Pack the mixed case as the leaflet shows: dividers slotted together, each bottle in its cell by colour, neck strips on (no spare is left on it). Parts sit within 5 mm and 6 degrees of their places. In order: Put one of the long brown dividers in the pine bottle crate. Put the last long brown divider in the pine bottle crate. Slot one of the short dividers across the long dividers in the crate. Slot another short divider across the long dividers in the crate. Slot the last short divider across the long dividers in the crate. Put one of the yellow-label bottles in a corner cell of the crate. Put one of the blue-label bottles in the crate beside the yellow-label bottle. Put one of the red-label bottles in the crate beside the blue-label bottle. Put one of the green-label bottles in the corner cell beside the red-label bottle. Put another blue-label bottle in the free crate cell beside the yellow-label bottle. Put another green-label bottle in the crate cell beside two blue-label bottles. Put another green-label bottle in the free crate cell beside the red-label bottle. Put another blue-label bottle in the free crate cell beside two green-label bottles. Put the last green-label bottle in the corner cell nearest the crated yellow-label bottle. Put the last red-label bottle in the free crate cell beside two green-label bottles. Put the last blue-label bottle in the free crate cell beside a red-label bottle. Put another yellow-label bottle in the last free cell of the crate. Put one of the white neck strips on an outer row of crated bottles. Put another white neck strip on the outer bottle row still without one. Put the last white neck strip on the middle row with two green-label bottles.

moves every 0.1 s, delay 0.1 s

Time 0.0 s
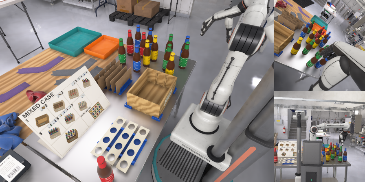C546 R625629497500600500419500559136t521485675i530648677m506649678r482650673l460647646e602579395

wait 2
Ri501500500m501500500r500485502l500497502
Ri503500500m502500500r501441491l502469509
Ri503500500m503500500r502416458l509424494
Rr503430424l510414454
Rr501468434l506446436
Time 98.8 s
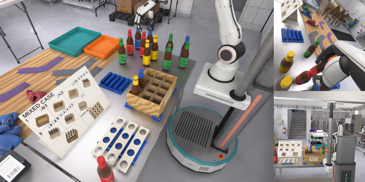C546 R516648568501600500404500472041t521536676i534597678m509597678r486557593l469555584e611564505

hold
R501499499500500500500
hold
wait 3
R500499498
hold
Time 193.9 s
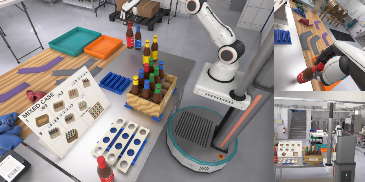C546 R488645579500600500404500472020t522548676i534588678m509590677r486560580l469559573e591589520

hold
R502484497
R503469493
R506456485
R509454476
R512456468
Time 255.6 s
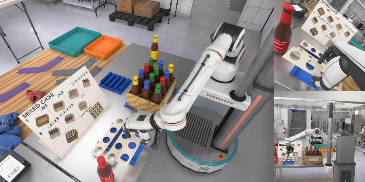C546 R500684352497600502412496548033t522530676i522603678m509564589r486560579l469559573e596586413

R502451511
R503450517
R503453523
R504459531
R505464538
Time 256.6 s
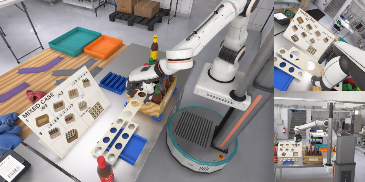C546 R504646386497600501412497548033t522530676i522603678m509564589r486560579l469559573e612560439

R508496552
R508499553501501499500
R507501554
R507501553
R508501553
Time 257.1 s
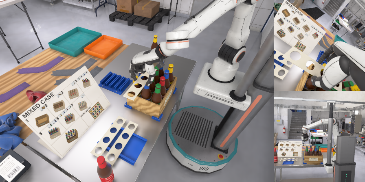C546 R508645415498600501412497548033t522530676i522603678m509564589r486560579l469559573e623553455

R508501553
R507501553
R507502553
R507504550
R506507540
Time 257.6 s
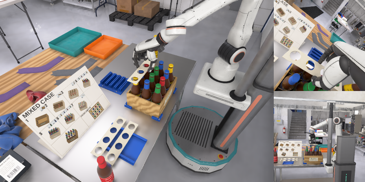C546 R512647444498600501412498548033t522530676i522603678m509564589r486560579l469559573e635550465

R505510526
R503507513
hold
hold
R501499501501500500500
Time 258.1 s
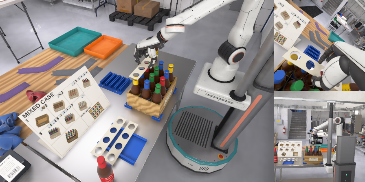C546 R513650454498600501413497548033t522530676i522603678m509564589r486560579l469559573e638550467

R500500501
R500504500501500500500
R499509500
R500514500501500501500
R501517501
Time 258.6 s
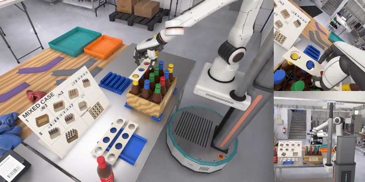C546 R513652454498600503413497548033t522530676i522603678m509564589r486560579l469559573e637550466

R501521501
R501524501
R501521501
R501514500
R501506501
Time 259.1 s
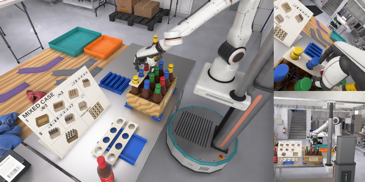C546 R512665454497600503412496548033t522530676i522603678m509564589r486560579l469559573e632550465

hold
R501499501
hold
Rt500512498i501488498
Rt500504500i500496500
Rt500499500i500501500
Rt500499500i500501500
Rt500498500i500502500
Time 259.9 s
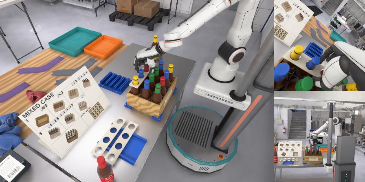C546 R513666454497600503413496548035t521528677i521605678m509564589r486560579l469559573e631550464

Rt500498500i500502500
Rt500497500i500503500
Rm500499503r500499502l500499502
Rm500499508r500496504l500500504
Rm500497511r500498508l501497507
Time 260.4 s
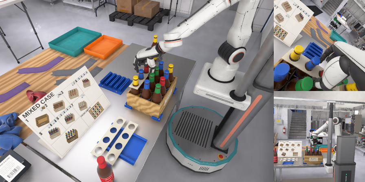C546 R513666454497600503413496548040t521525677i521608678m509563591r486559581l469559574e631550464

R501498500499500499500m500498510r500499506l501499504
R500494499498500498500m500500508r500500504l501498506
R500491498497500497500r500500503l501498504
R500493498r500500503l501498504
R500497500m500500501r500500503l500500502
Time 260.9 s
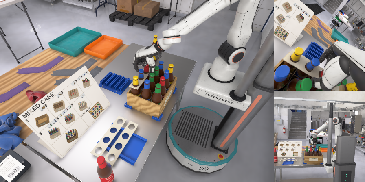C546 R512664453500600501412500548039t521525677i521608678m509562604r486557589l470556582e631550465

Rr500500503l500500502
Rt500504500i500496500m500500501r500500503
Rt500509500i500491500
Rt500513500i500487500
Rt500512500i500487500
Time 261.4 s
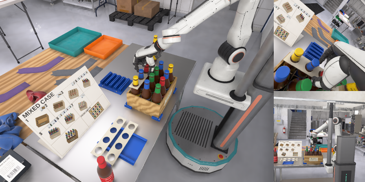C546 R512663452501600501412500548031t522530677i522602678m509562605r486557593l470555585e631550465

Rt500511500
Rt500503500i500493500
Rt500503500
Rt500501499i500496499
Rt500507499i501492498m500500498r500500498l501501498
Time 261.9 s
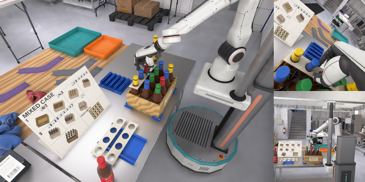C546 R512663452501600501412500548013t521542677i522590679m509562605r486557593l470555585e631550465

R501502501t499500500i500499500m499500500r500500501l501500500
R501505501t500503499i500497499m500500499r500500499l500500499
R501507501t500499501i499504501m500500501r500500501l500500501
R501506501m500500501
Rt500499501
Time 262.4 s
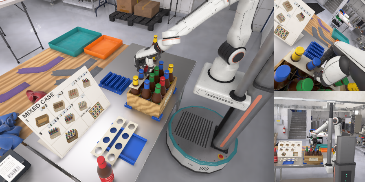C546 R512666453501600501412500548007t521545676i522585677m509562604r486557593l470556584e630551464

hold
Rr499500501
R502502501499499500500r499500502
Ri500502500
hold
R501499501i500501500
